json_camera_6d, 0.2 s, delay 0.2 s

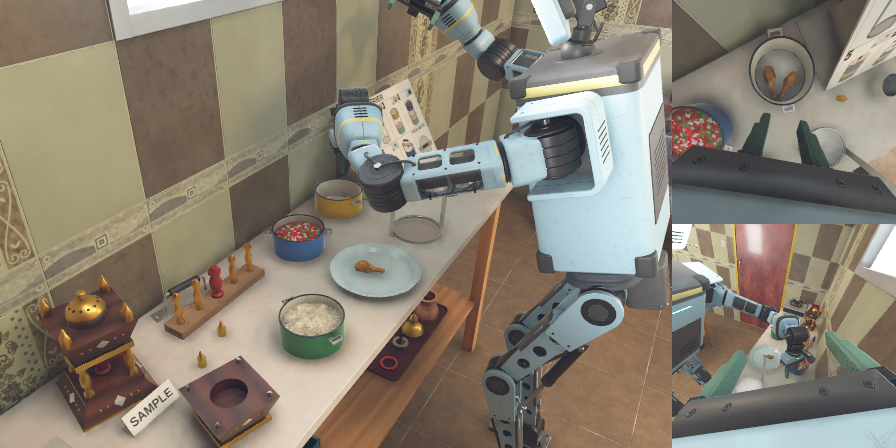R 201 -560 1496, -33 70 -64, -89 -45 -3, 110. L 40 -158 1542, -2 69 72, 96 -20 21, 38. Base. Camera 846, 0 -85 -52
{"right": {"position": [0.201, -0.560, 1.496], "rotation": [0.309, -0.558, -0.770, -0.892, -0.450, -0.032], "gripper": 0.110}, "left": {"position": [0.040, -0.158, 1.542], "rotation": [-0.289, -0.692, 0.661, 0.957, -0.197, 0.212], "gripper": 0.038}, "base": [0.000, 0.000, 0.000]}

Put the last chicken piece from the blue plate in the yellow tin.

{"right": {"position": [0.201, -0.560, 1.496], "rotation": [0.309, -0.558, -0.770, -0.892, -0.450, -0.032], "gripper": 0.110}, "left": {"position": [0.052, -0.127, 1.460], "rotation": [-0.536, -0.621, 0.572, 0.838, -0.307, 0.452], "gripper": 0.038}, "base": [0.000, 0.000, 0.000]}
